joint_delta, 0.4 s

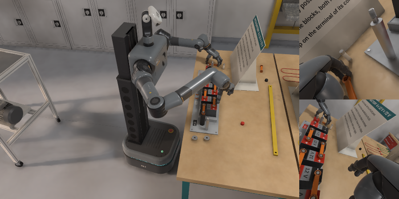R joints 64 70 -47 111 103 -66 -16, 559 -120 202, 0 0 -100, 35 94 0, 96, tips 17 -13 122, 29 106 123, 6 107 124, -13 40 66. L joints -35 50 21 132 49 -61 12, 400 446 16, 0 0 -100, -100 0 0, 80, tips 17 2 124, 28 -92 125, 6 -97 125, -13 -41 63. Torso joints 581. Base. Camera 624 -1269 1229, -31 66 -68, 93 37 -7

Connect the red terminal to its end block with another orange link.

R500500500500500500499500t500500500i500500500m500500500r500500499 L504543592548624435458485t501485501i499509501m500507500r500499496 B500500500
